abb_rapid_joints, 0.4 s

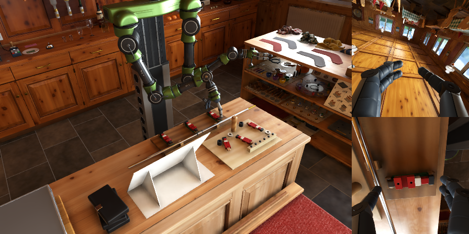R joints -59 12 100 -33 -89 -125, 380 168 943, 0 2 -100, -100 2 0, 122, tips 0 -70 145, 12 69 146, -12 69 147. L joints 51 -10 136 2 -38 -77, 456 544 1242, 97 19 13, -16 96 -21, 31, tips 0 25 146, 12 -24 147, -12 -24 147. Torso joints 690. Base. Camera 1492 -835 1967, -69 44 -58, 57 82 -6
T_ROB_R: MoveAbsJ [-59.2,12.1,100.0,-33.2,-88.8,-125.4], vmax, fine, tool0;
T_ROB_R: g_MoveTo 121.9;
T_ROB_R: Set_thumb [0.0,-70.3,145.5];
T_ROB_R: Set_index [11.5,68.7,146.3];
T_ROB_R: Set_middle [-11.5,68.7,146.6];
T_ROB_L: MoveAbsJ [51.4,-10.1,136.5,2.0,-38.4,-77.3], vmax, fine, tool0;
T_ROB_L: g_MoveTo 31.3;
T_ROB_L: Set_thumb [0.0,24.6,145.7];
T_ROB_L: Set_index [11.5,-23.8,146.5];
T_ROB_L: Set_middle [-11.5,-23.8,146.5];
Set_torso [689.9];
Set_base [0.0,0.0,0.0];

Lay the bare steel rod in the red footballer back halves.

T_ROB_R: MoveAbsJ [-56.2,9.7,104.7,-31.8,-89.2,-129.4], vmax, fine, tool0;
T_ROB_R: g_MoveTo 96.3;
T_ROB_R: Set_thumb [0.0,-57.4,145.6];
T_ROB_R: Set_index [11.5,54.5,146.4];
T_ROB_R: Set_middle [-11.5,55.6,146.6];
T_ROB_L: MoveAbsJ [48.0,-12.4,141.8,0.9,-45.2,-84.6], vmax, fine, tool0;
T_ROB_L: g_MoveTo 31.4;
T_ROB_L: Set_thumb [0.0,24.7,145.6];
T_ROB_L: Set_index [11.5,-24.1,146.6];
T_ROB_L: Set_middle [-11.5,-24.1,146.6];
